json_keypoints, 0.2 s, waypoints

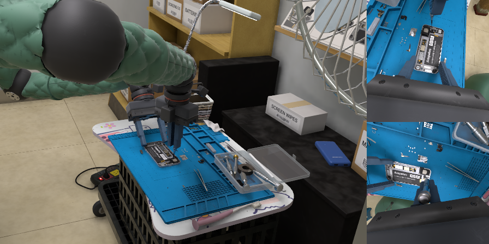R 776 0 73, 0 0 -100, 70 -72 0, 10. L 729 104 24, 22 -64 -74, -94 -34 1, 57. Base. Camera 645 -1005 618, 14 89 -43, 99 -12 6
{"right": {"points": [776.6, 0.2, 192.9, 765.9, 11.1, 73.0, 786.5, -10.1, 72.8]}, "left": {"points": [702.1, 180.9, 112.7, 692.8, 91.7, 24.3, 764.8, 117.3, 23.9]}, "base": [0.0, 0.0, 0.000]}

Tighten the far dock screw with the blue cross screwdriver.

{"right": {"points": [773.8, 0.8, 193.5, 764.9, 4.5, 73.5, 784.1, -1.8, 73.6]}, "left": {"points": [701.9, 180.1, 110.6, 692.7, 91.3, 21.6, 764.9, 117.1, 21.6]}}
